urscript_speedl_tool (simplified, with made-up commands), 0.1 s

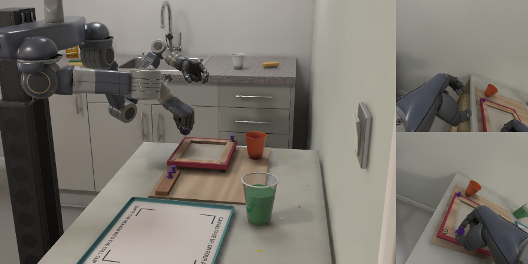R -57 561 1714, 5 99 13, 94 0 -34, 1, tips 15 35 124, 16 58 125, 7 45 62, -10 43 56, -22 41 51. L -12 418 1929, 20 56 -81, -97 1 -24, 42, tips 15 -18 124, 24 -75 126, 6 -75 125, -10 -40 66, -21 -39 59. Base. Camera 646, -1 31 95, 100 2 0

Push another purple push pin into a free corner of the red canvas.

right: speedl(in_tool([0.014, -0.002, 0.017, 0.00, 0.07, -0.01]), a=5)
right: rq_move(255)
right: set_thumb([0.000, 0.000, 0.000])
right: set_index([0.000, 0.000, 0.000])
right: set_middle([0.000, 0.000, 0.000])
right: set_ring([0.000, 0.000, 0.000])
right: set_little([0.000, 0.000, 0.000])
left: speedl(in_tool([0.000, 0.000, 0.000, 0.00, 0.00, 0.00]), a=5)
left: rq_move(144)
left: set_thumb([0.000, 0.000, 0.000])
left: set_index([0.000, 0.000, 0.000])
left: set_middle([0.000, 0.000, 0.000])
left: set_ring([0.000, 0.000, 0.000])
left: set_little([0.000, 0.000, 0.000])
set_base([0.000, 0.000, 0.00])
